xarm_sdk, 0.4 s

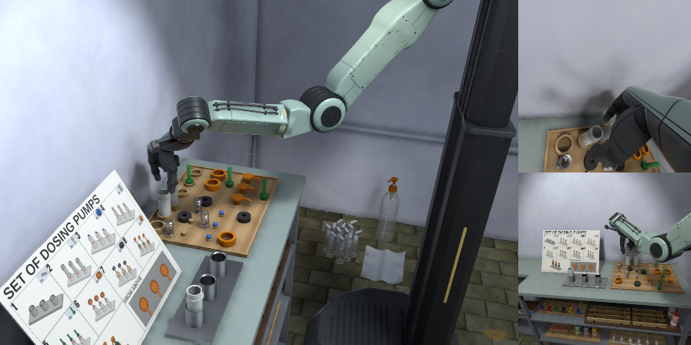R 698 267 135, 0 0 -100, 74 -67 0, 33, tips 20 20 149, 20 92 150, 8 52 90, -14 48 79. Camera 267 1446 883, 13 -86 -50, -98 -17 4
arm.set_servo_cartesian([697.7, 267.2, 135.3, -179.7, -0.1, 47.6])
arm.set_gripper_position(244)
arm.move_thumb(19.7, 20.0, 148.8)
arm.move_index(19.6, 91.9, 150.2)
arm.move_middle(8.3, 52.3, 89.7)
arm.move_ring(-13.8, 48.5, 79.3)

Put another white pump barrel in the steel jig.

arm.set_servo_cartesian([702.8, 256.4, 121.3, -180.1, 0.1, 46.9])
arm.move_thumb(20.1, 19.2, 148.8)
arm.move_index(19.1, 91.6, 149.6)
arm.move_middle(8.3, 52.3, 89.0)
arm.move_ring(-13.7, 48.4, 78.5)
